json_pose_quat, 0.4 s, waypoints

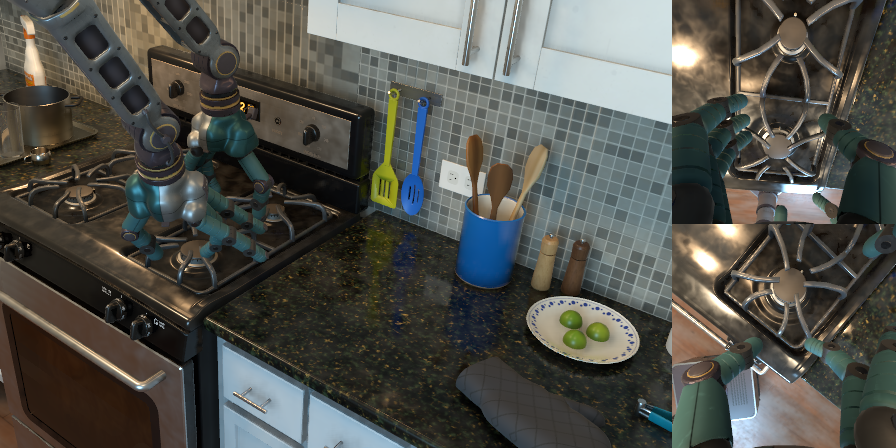R 560 442 99, 9 36 -93, 99 -8 6, 73, tips 0 -52 232, 37 161 209, 0 49 234, -37 164 206. L 667 647 104, 8 10 -99, 79 -61 0, 120, tips 0 76 232, 37 -73 235, 0 -73 235, -37 -73 234. Camera 639 -855 877, 16 86 -48, 99 -15 6
{"right": {"position": [0.560, 0.442, 0.099], "rotation": [0.106, -0.718, -0.669, -0.159], "gripper": 0.073, "thumb": [0.000, -0.052, 0.232], "index": [0.037, 0.161, 0.209], "middle": [0.000, 0.049, 0.234], "ring": [-0.037, 0.164, 0.206]}, "left": {"position": [0.667, 0.647, 0.104], "rotation": [0.028, -0.895, -0.440, -0.060], "gripper": 0.120, "thumb": [0.000, 0.076, 0.232], "index": [0.037, -0.073, 0.235], "middle": [0.000, -0.073, 0.235], "ring": [-0.037, -0.073, 0.234]}}

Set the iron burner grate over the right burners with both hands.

{"right": {"position": [0.522, 0.379, 0.136], "rotation": [0.107, -0.718, -0.671, -0.152], "thumb": [0.000, -0.052, 0.231], "index": [0.037, 0.165, 0.205]}, "left": {"position": [0.636, 0.615, 0.138], "rotation": [0.028, -0.896, -0.440, -0.053], "ring": [-0.037, -0.074, 0.235]}}
